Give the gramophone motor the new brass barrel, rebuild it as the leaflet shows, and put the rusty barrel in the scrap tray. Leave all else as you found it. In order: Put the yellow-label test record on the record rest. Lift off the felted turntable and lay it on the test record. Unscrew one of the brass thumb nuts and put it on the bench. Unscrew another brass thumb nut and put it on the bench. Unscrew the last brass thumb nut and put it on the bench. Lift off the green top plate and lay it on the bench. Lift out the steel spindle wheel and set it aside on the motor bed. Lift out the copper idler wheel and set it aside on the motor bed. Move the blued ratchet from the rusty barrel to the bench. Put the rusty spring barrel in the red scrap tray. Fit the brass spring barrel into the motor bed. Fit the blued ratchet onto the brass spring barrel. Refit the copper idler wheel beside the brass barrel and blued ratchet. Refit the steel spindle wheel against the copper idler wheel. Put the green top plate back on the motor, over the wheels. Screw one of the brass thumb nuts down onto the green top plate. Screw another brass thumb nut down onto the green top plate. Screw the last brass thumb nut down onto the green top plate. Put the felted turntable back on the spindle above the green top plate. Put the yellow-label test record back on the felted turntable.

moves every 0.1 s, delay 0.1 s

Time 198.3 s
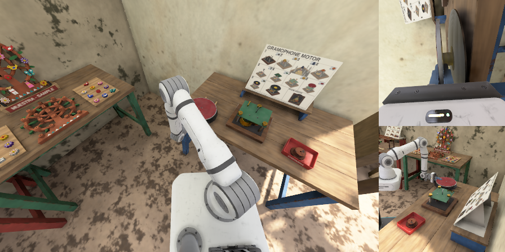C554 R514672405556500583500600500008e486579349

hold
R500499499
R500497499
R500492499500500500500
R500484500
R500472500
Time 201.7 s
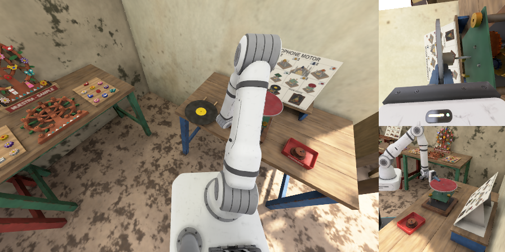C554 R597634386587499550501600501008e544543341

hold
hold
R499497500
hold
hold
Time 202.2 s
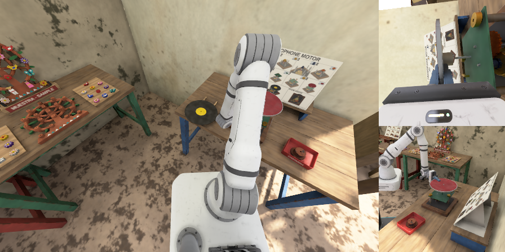C554 R597634387587499550501600501008e544543341

R500498499500500498500
hold
R500501499
R501507499
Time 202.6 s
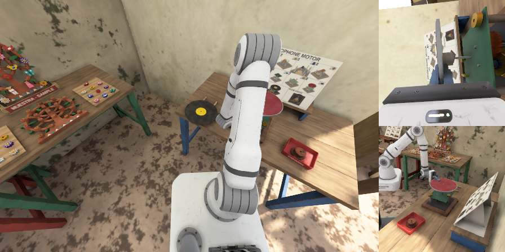C554 R597634386587499550501600500008e544542340

R501511499
R501509500
R500505500
hold
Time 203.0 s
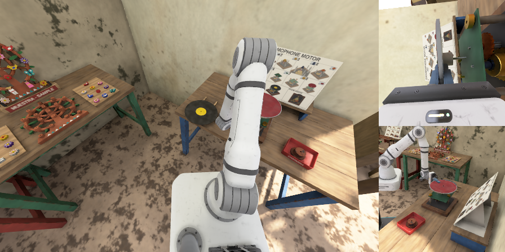C554 R597638386587499550501600500008e545546344

hold
hold
hold
R500501500
R500506500
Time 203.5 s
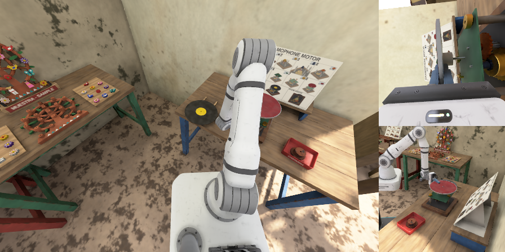C554 R597639386587499550501600500008e545547344

R500513500
R500517500
R500517500
R500514500
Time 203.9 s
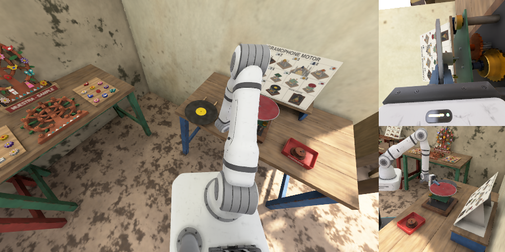C554 R597645386587499550501600500008e545551348

R500509500
R500504500
R500501500
hold
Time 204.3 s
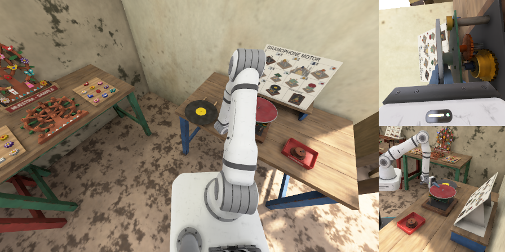C554 R597649386587499550501600500008e545556352

hold
R500499500500500500518
hold
hold
hold
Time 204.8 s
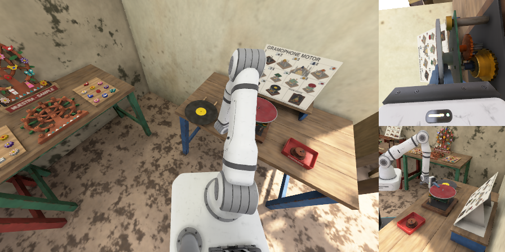C554 R597649387587500550500600500009e545556352

hold
hold
R498500498
R491500494
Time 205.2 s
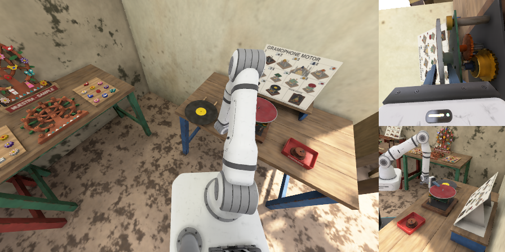C554 R597649387587499550501600500026e545556352

R480500489
R466501483500499500500
R456502480500499500497
R450506484500497500500
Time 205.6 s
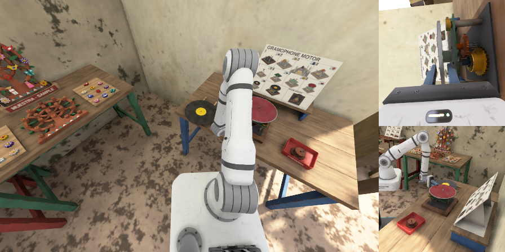C554 R589649382586499550501600500026e538556352

R447510491500495500500
R446515497500493500500
R446516501500493500500
R446517503500492500500
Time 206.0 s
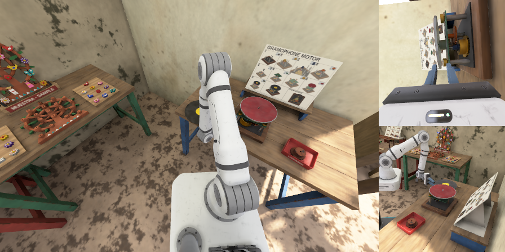C554 R568653378583499556501600500023e517560353

R445517503500491501500
R445517502500491501500
R446517502500492500500
R446517503500492500500
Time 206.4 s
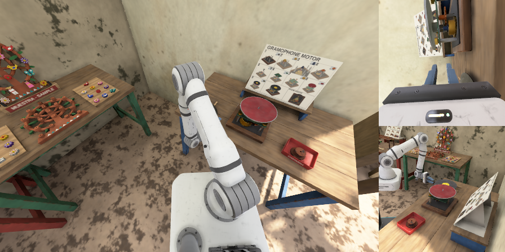C554 R545660378575499566500600500023e496567349

R445517503499491500500
R445517502499491500500
R445517502500491500500
R446517502500491501500
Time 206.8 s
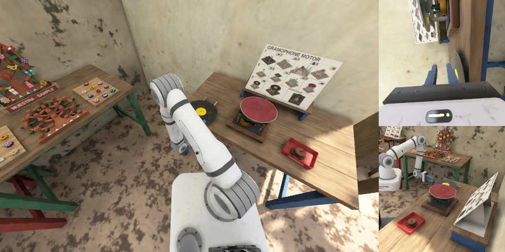C554 R525666379568500573501600500023e478574342

R447516502500491501500
R457513502500493500500
R469509502499495500500
R484505501
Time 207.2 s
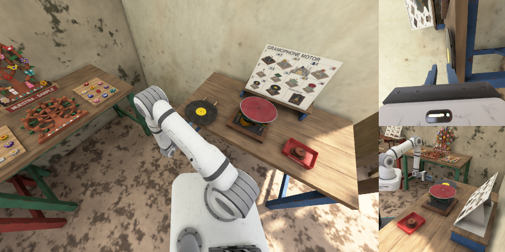C554 R502673380558499581501600500023e466581333

hold
hold
hold
hold
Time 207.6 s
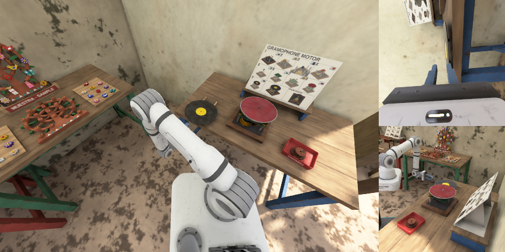C554 R497675380556500583500600499023e464581331

hold
hold
R501500500
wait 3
R504506506
R508512513
R515515521
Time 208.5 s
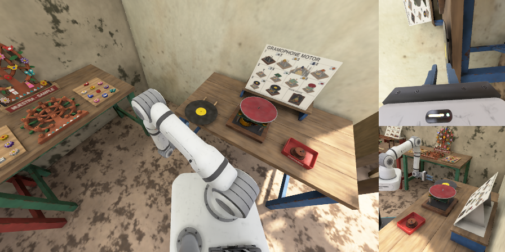C554 R499676382556500583500600499023e465582333

R518514525
R517508523
R511503517
R505500508501499500500
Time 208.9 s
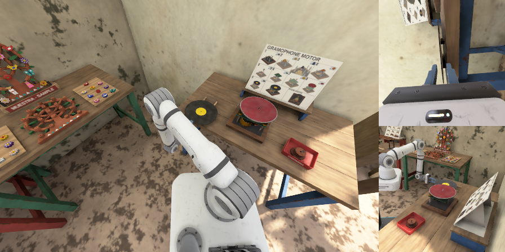C554 R505681391556500583500600499023e471588341

R502500502
hold
R500499500500500500477
hold
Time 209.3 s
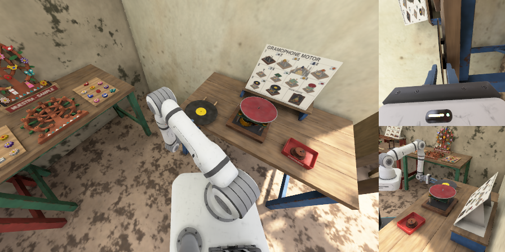C554 R506681392556500583500600500023e473588343

hold
hold
hold
hold
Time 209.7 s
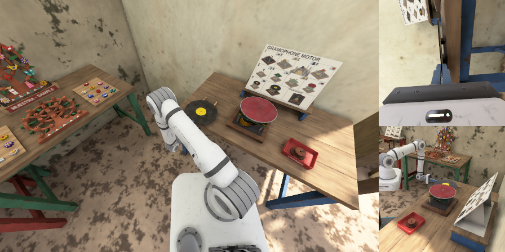C554 R506681392556500583500600500002e473588343

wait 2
R500499500
R500497500
R500491500501500499500
R500484500502500499500
R500474500
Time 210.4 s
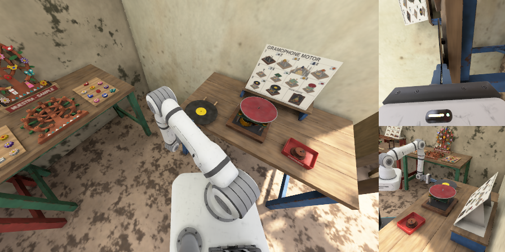C554 R506680392556500583501600500002e474587343

R500466500
R500469499
R500478499
R500489500
